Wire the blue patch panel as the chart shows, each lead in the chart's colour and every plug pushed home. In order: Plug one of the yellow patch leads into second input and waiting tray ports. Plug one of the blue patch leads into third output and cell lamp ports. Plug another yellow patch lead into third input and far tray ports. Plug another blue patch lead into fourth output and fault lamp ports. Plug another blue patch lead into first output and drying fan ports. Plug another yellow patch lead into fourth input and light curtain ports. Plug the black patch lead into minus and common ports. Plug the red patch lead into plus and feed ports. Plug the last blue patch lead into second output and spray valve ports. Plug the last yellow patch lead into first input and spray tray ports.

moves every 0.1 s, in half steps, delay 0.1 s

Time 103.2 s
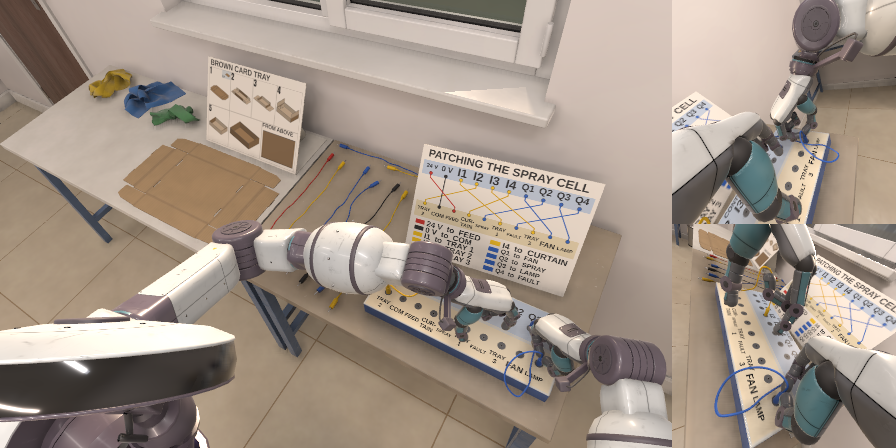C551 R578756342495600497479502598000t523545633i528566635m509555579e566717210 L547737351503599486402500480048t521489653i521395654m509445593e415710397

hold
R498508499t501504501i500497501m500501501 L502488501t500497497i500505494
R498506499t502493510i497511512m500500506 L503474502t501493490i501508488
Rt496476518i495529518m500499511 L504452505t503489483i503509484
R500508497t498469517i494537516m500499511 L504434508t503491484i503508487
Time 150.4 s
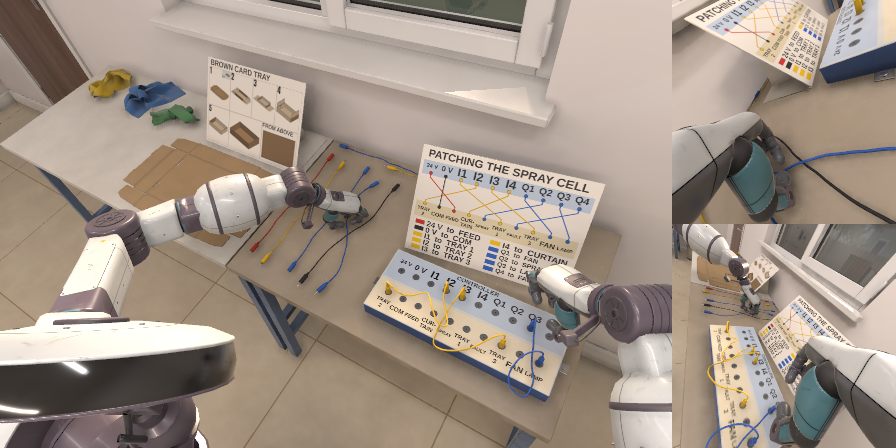C551 R572717349494600501479497598019t524530633i525586635m509554593e578697216 L471774459497599513403500475003t524459633i527426635m508445593e345699403

Lt500497500i500505500
Lt500496500
Lt500496500i501504501
Lt500496500i501504501
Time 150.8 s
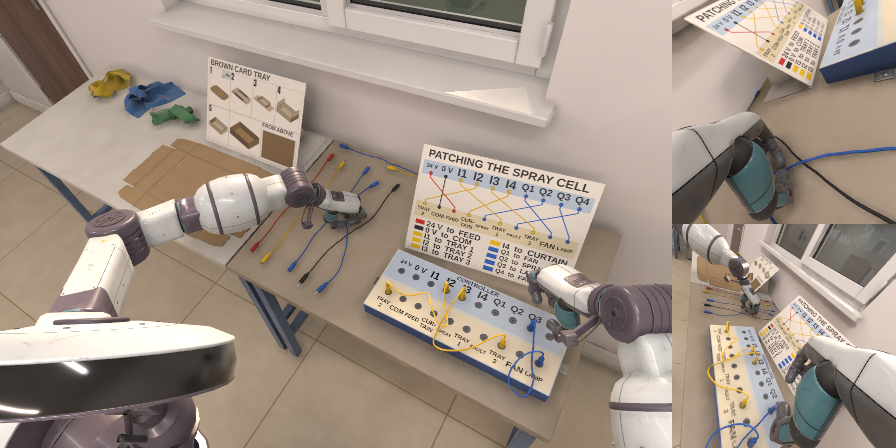C551 R572717349494600501479498598020t524530633i525586635m509554593e578697216 L471774459497599513403500475000t524456633i527431635m508445593e345699403

Lt500496500i500504500
Lt500496500i500504500
L498500499t500496500i500504500
L498494499t500500499i500501500
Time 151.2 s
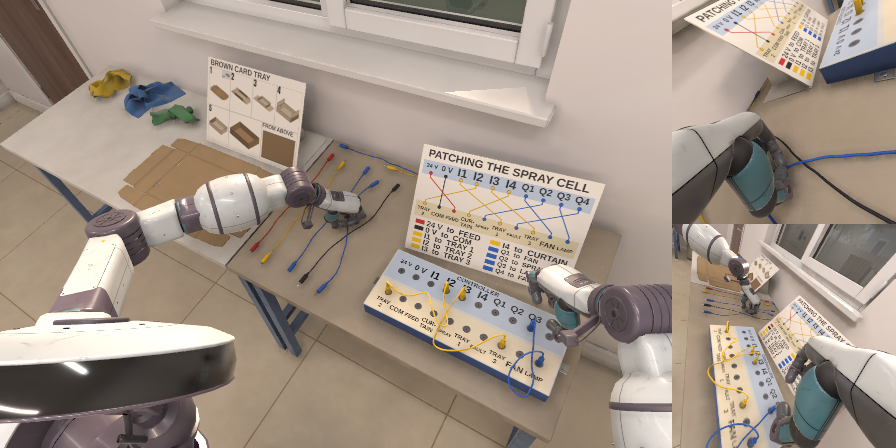C551 R572717349494600501479497598020t524530633i525586635m509554593e578697216 L471774459497599513403500475000t524452634i528434635m508445593e345699403

L496484492t501497498i501503498m501500499
L495472484t501494497i501505497m501501496
L490460473498500499500t500495498i500504498
R498500499 L487450461t500497499i500503499m500500496
